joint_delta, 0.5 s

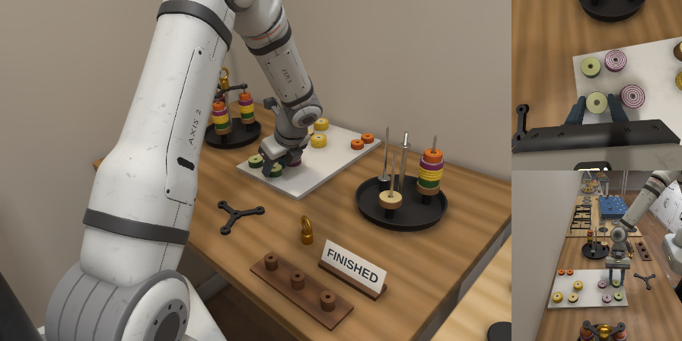R joints -32 38 106 54 34 71, 492 389 892, -5 50 -87, 100 10 0, 41. Torso joints 500. Base. Camera 72 -319 1393, 39 76 -52, 85 -52 -11

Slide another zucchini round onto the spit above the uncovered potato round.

R500495500495503506493 B500500500
